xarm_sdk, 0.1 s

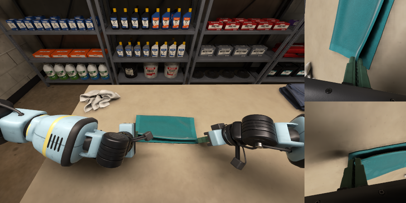R 416 -208 867, 30 39 -87, -28 91 31, 3. L 444 75 865, 63 -14 -77, -78 -2 -63, 3. Base. Head 0 46. Camera 184 0 1338, 70 0 -72, 0 -100 0
right.set_servo_cartesian([415.9, -208.2, 866.7, 160.6, 22.7, -170.7])
right.set_gripper_position(21)
left.set_servo_cartesian([443.6, 75.2, 865.0, -140.5, -6.8, -94.4])
left.set_gripper_position(20)
base.move(0.0, 0.0, 0.0)
head.move(0.1, 45.8)

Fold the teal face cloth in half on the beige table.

right.set_servo_cartesian([411.6, -208.2, 852.1, 160.7, 22.9, -170.6])
right.set_gripper_position(41)
left.set_servo_cartesian([440.1, 75.2, 851.8, -140.0, -6.7, -94.4])
left.set_gripper_position(22)
base.move(0.1, 0.1, 0.0)
